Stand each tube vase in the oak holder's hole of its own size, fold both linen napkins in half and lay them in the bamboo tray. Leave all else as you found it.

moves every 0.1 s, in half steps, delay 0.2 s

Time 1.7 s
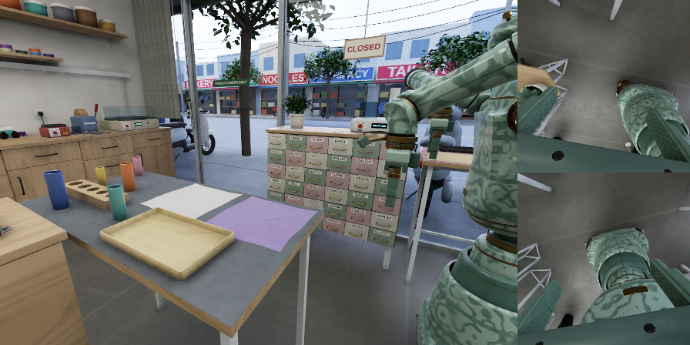C516 R655546465501600499552500585109e671476534 L585560397500600500552499586110e626473347

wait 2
B501499501
B502498503
B503497504
B504496505
B506495506
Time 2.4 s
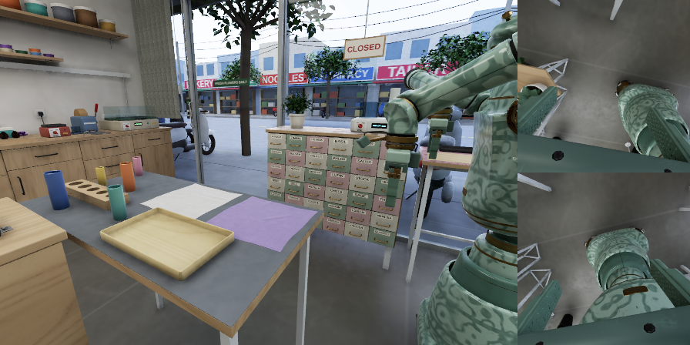C516 R654546466501600499551500586109e670476535 L585561397500600500551499586110e626473347

B507494508
B507493509
B508492510
L503498499 B510491511
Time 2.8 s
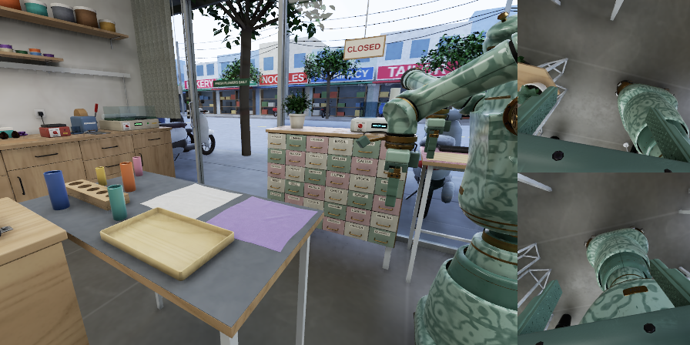C516 R652546468501600499549500587109e667476537 L585561398500600500549499587110e627473349

B511490512
B512489514
B512489515
R503498499 B513488516
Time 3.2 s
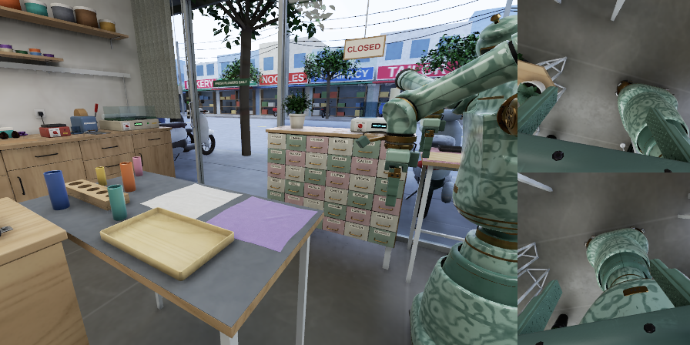C516 R650547471501600499546500589109e662476541 L585561399500600500546499589110e629473351

B514487517
B516485518
B517485520
B518484521
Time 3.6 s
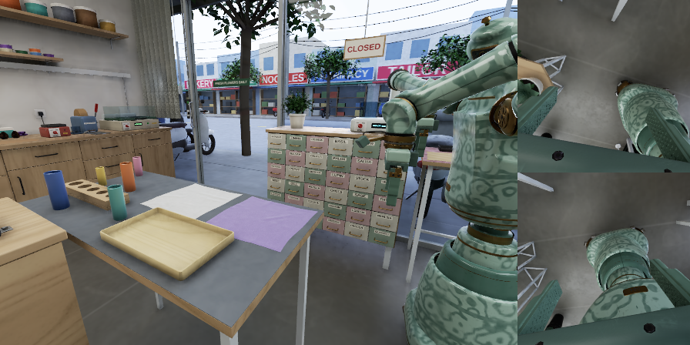C516 R646546475501600499542500591109e655476546 L585560400500600501542499591110e631473355

L500500500 B518483522
B519482523
B520482524
B522481525
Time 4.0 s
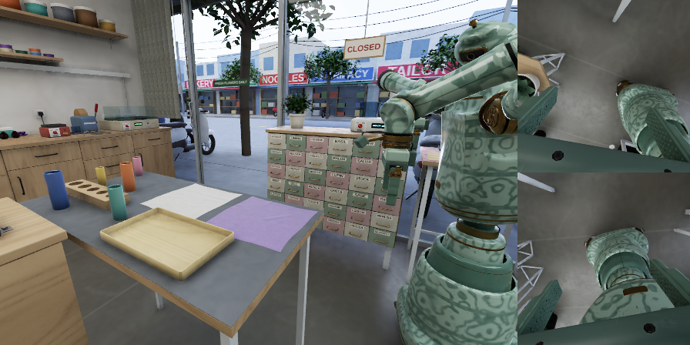C516 R641546480501600499536500593109e645476551 L585561401500600501536499593110e633473359

B522480525
B523479526
B524478528
B524478529
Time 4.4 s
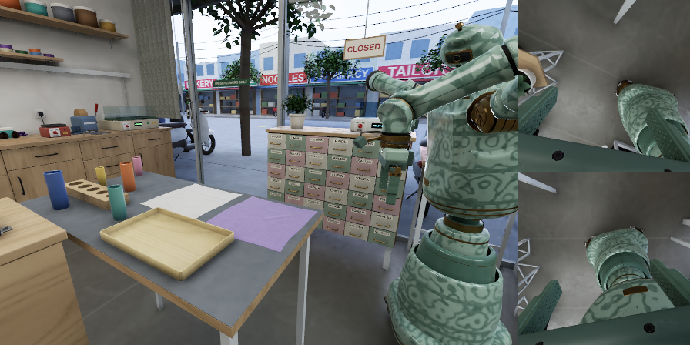C516 R635546486501600499529500596109e634476557 L584561403500600501529499596110e636473364

B525478529
B526477530
B527476531
B527476532
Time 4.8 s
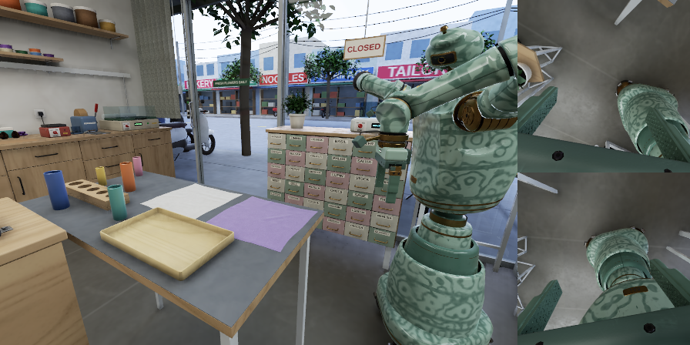C516 R627546492501600499521500598109e620476563 L584561405500600501521499598110e638473371

B528475533
B528475533
B529474534
B530473535
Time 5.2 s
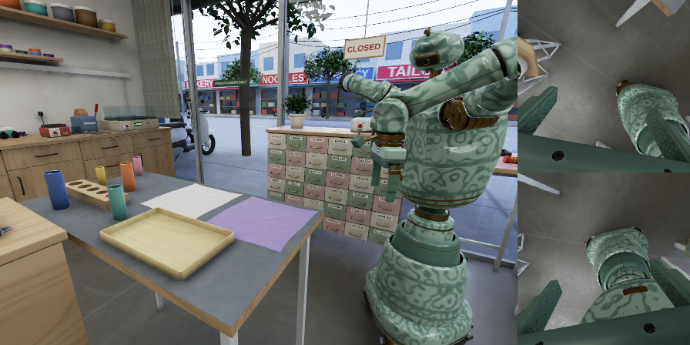C516 R618546497501600500512500599109e604476567 L583561407500600501511499599110e641473378

B530473535
B531473536
B531472536
B532471537
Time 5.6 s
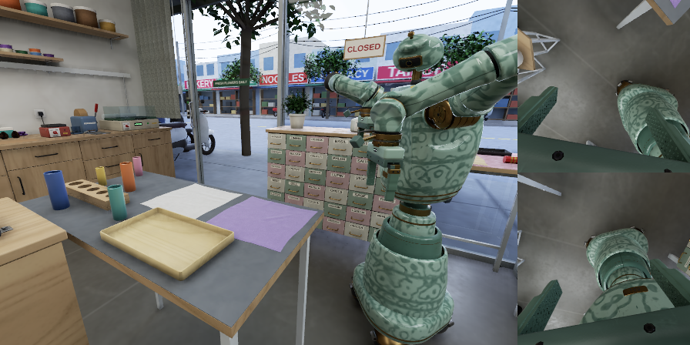C516 R607546503501600500501500600109e586476571 L582560409500600501501499600110e642473386

B532472537
B533472538
B533471538
B533470538
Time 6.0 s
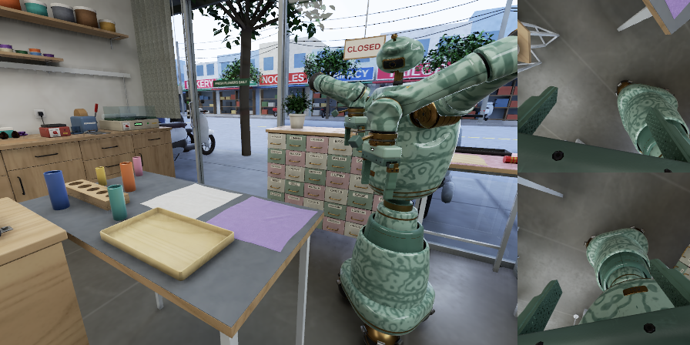C516 R595546507501600500491500600109e567476572 L580560411500600501490499600110e643473395

B533470539
B534471539
B534470539
B534470539
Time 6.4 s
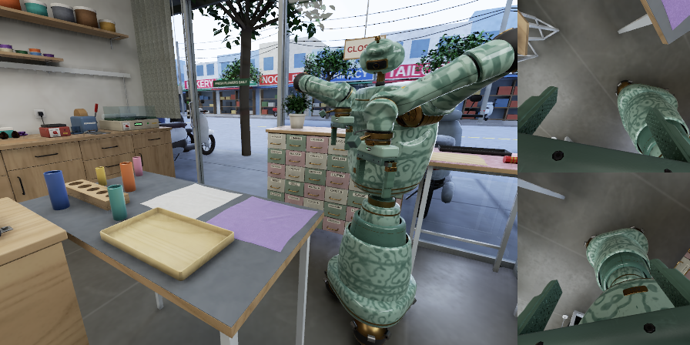C516 R583546510501600500479500598109e548476572 L579560413500600501479499598110e642473404

B534470540
B534470540
B534470539
B534470539
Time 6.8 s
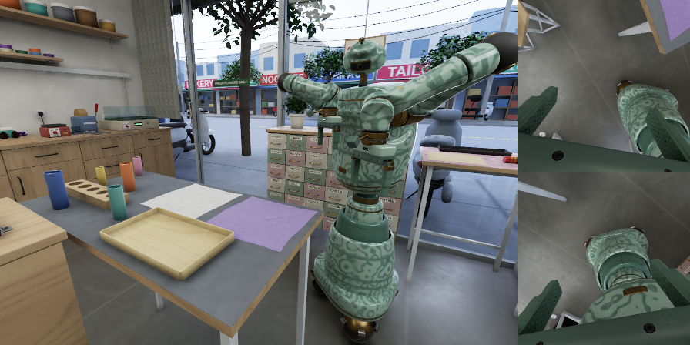C516 R570546512501600500468500595109e528476569 L577560415500600501468499595110e641473413

B534470540
B534470540
B534470539
B534470539
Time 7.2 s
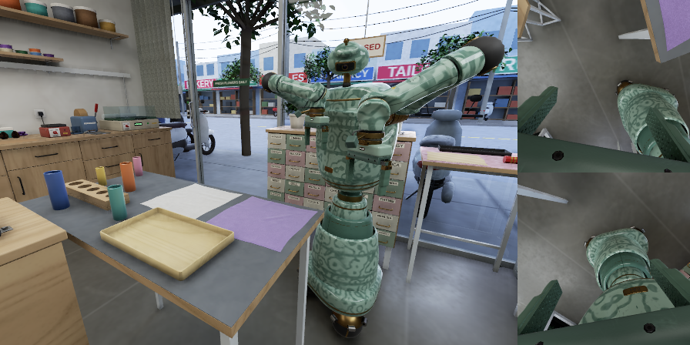C516 R557546512501600500458500591109e508476564 L574561416500600501457499591110e639473422

B534470539
B534471539
B533471539
B533471538
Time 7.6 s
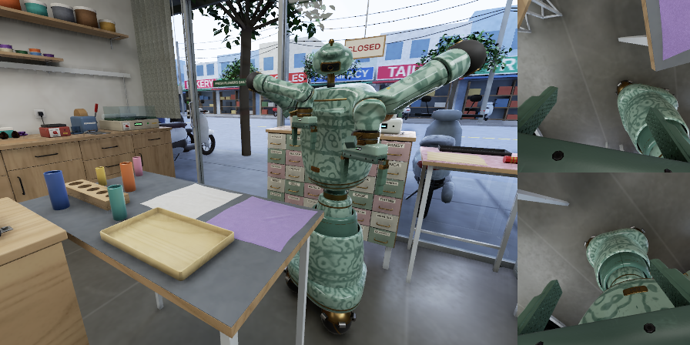C516 R543546511501600500448500585109e489476557 L572560418500600501448499585110e635473431

B532471538
B532471537
B532472537
B531472536
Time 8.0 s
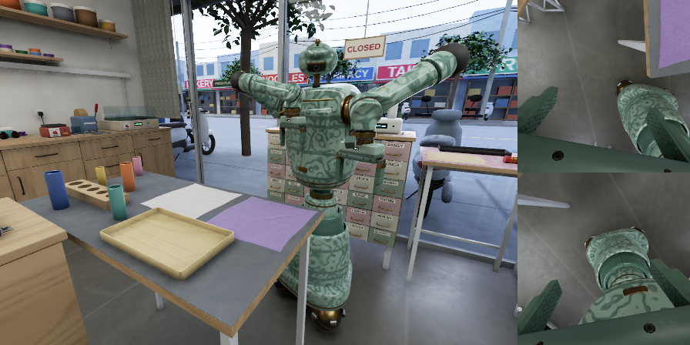C516 R531546508501600500439500579109e472476548 L570561419500600501438499579110e631473439

B531473536
B531473536
B530474535
B529474533
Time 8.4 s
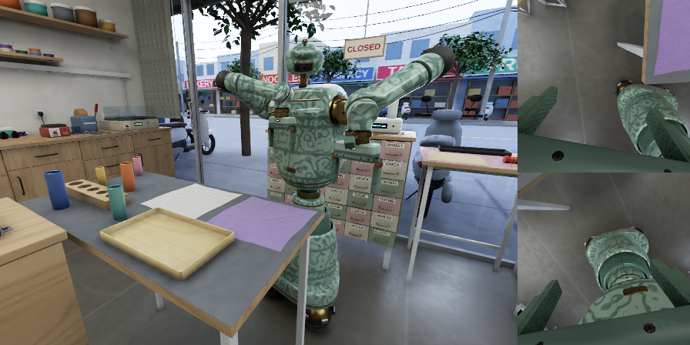C516 R520546504501600500431500572109e457476538 L568560419500600500430499572110e626473446

B529474533
B528475533
B527475533
B526476531
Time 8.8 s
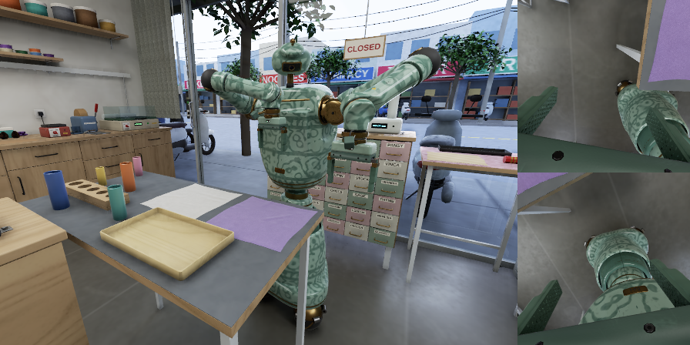C516 R509546499501600501424500565109e444476527 L565560420500600500424499565110e621473452

B526477530
B525478529
B525478529
B524478528
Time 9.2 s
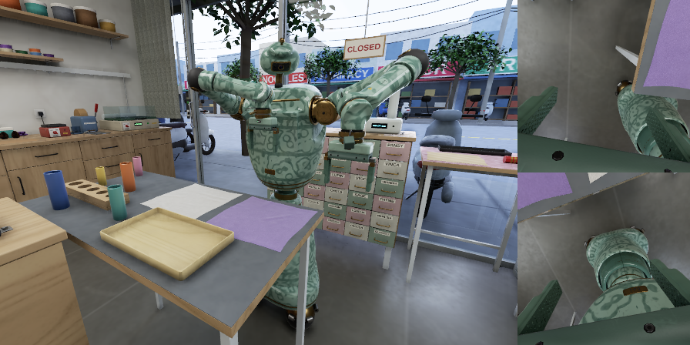C516 R500546494501600501418500557109e433476516 L563561420500600500418499557110e616473457

B523479527
B522480526
B521481525
B520482524
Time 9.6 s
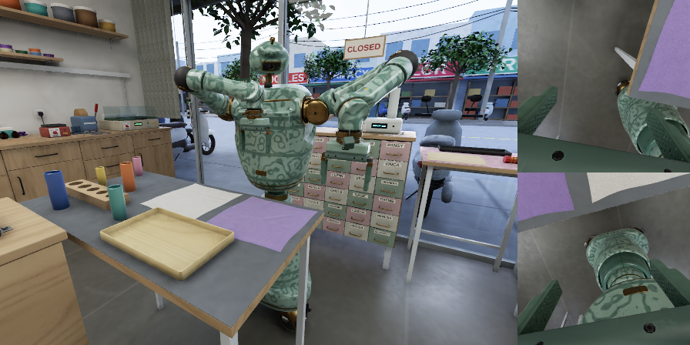C516 R493546489501600501414500551109e424476505 L561560420500600500414499551110e611473461

B520482523
B519483522
B518484520
B516485519
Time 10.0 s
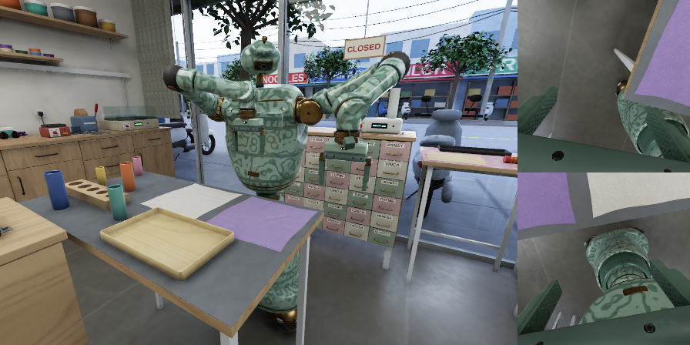C516 R487546484501600501411500545109e417476496 L560561420500600500411499545110e607473464

B515485518
B515486518
B514487517
B513489515
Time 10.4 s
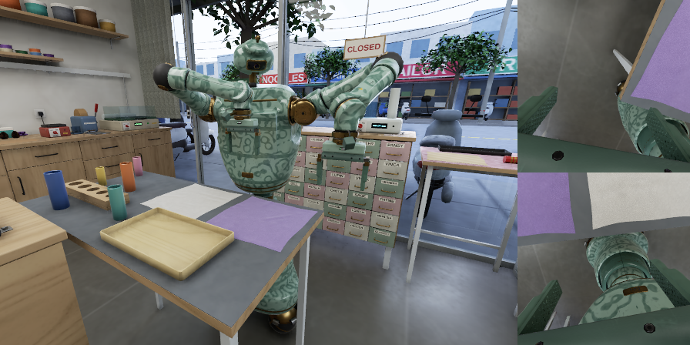C516 R482546480501600501409500541109e411476488 L558560420500600500409499540110e603473466

B512489514
B511490512
B509491511
B508492510
